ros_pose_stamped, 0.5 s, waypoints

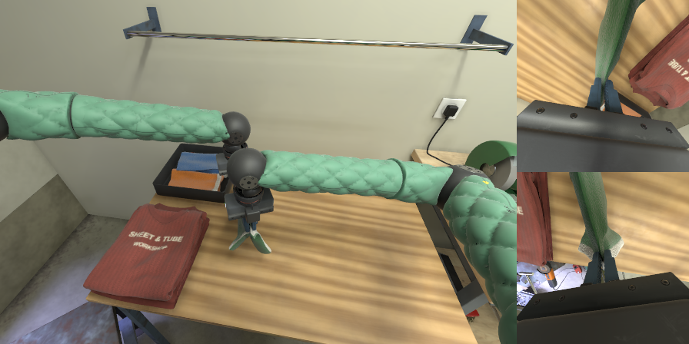R 529 24 1000, 2 0 -100, 26 -97 1, 8. L 688 65 1001, 4 0 -100, -26 97 -1, 8. Base. Head 0 41. Camera 150 1 1532, 75 0 -66, 0 -100 0
right_pose: {position: {x: 0.5291, y: 0.0237, z: 1.0000}, orientation: {x: 0.991, y: 0.130, z: 0.011, w: 0.003}}
right_gripper: {position: 0.0077}
left_pose: {position: {x: 0.6878, y: 0.0654, z: 1.0011}, orientation: {x: -0.131, y: 0.991, z: -0.004, w: 0.018}}
left_gripper: {position: 0.0082}
base: {forward: 0.0000, left: 0.0000, turn_left: 0.000}
head: {pan: 0.002, tilt: 0.716}

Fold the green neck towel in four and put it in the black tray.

right_pose: {position: {x: 0.5890, y: 0.0538, z: 1.0100}, orientation: {x: 0.961, y: 0.275, z: 0.018, w: 0.012}}
right_gripper: {position: 0.0065}
left_pose: {position: {x: 0.7277, y: 0.1455, z: 1.0111}, orientation: {x: -0.275, y: 0.961, z: -0.012, w: 0.024}}
left_gripper: {position: 0.0050}
base: {forward: 0.0001, left: 0.0001, turn_left: 0.001}
head: {pan: 0.005, tilt: 0.717}
